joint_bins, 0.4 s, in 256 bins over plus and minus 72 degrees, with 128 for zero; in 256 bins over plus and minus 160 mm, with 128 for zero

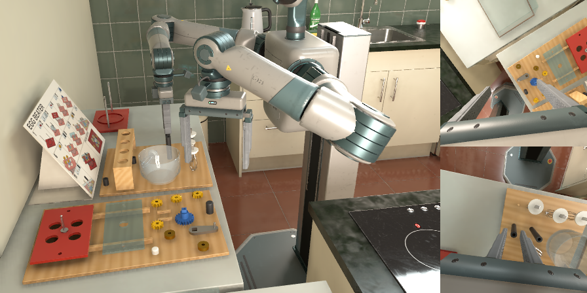R joints 100 30 -97 121 -84 84 -90, 490 -92 100, 0 0 -100, 0 100 0, 36. L joints 130 80 -101 118 110 -111 107, 413 475 263, 0 0 -100, 91 -42 0, 128. Torso joints 663. Base. Camera 572 1332 743, -17 -87 -46, -98 20 -1

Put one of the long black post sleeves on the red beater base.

126 128 127 128 126 127 128 71 128 128 128 128 128 128 128 255 128 128 128 128
